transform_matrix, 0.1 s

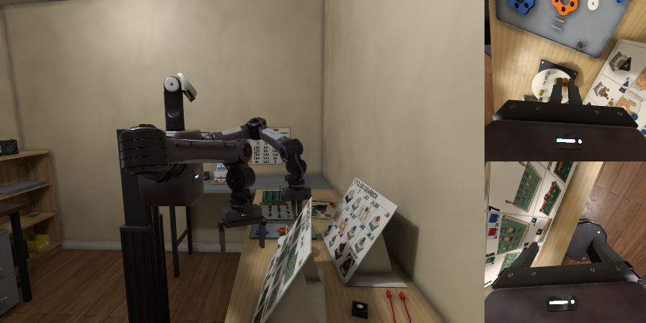R 334 -281 164, 0 0 -100, -92 -40 0, 110. L 520 85 132, 1 0 -100, 97 25 1, 11. Base. Camera 430 -1085 545, -11 98 -15, 99 11 -3
right matrix: 0.403 -0.915 -0.001 0.334 -0.915 -0.403 0.001 -0.281 -0.001 0.001 -1.000 0.164; gripper: 0.110
left matrix: -0.254 0.967 0.009 0.520 0.967 0.254 0.002 0.085 -0.001 0.009 -1.000 0.132; gripper: 0.011
base: 0.000 0.000 0.000

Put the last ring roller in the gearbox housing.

right matrix: 0.403 -0.915 -0.001 0.334 -0.915 -0.403 0.001 -0.281 -0.001 0.000 -1.000 0.164
left matrix: -0.253 0.967 0.004 0.491 0.967 0.253 -0.001 0.053 -0.002 0.004 -1.000 0.129; gripper: 0.000
